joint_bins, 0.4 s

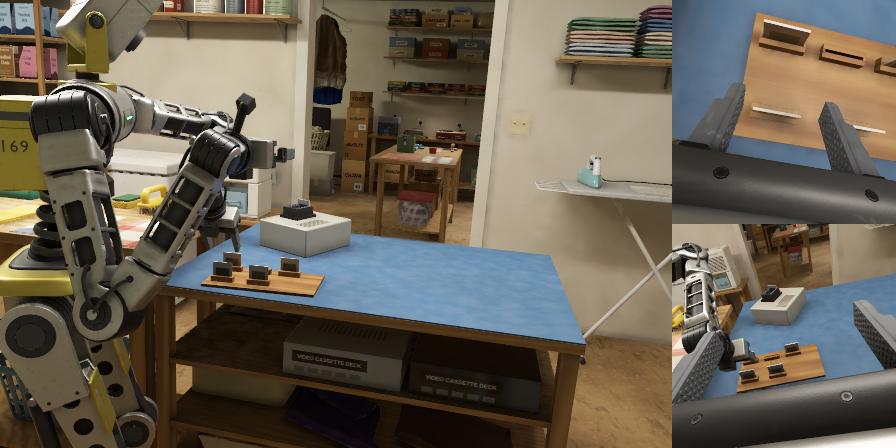R joints 10 19 16 139 -89 78 -26, 356 -119 1161, 39 92 -7, 92 -39 1, 110. L joints 81 39 -119 132 54 -104 -11, 301 237 884, 21 53 -82, 93 -37 0, 63. Torso joints 454. Base. Camera 262 -1207 1280, 22 95 -22, 98 -21 5

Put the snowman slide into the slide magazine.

128 128 128 128 128 128 128 255 122 123 126 123 124 129 133 147 128 128 128 128
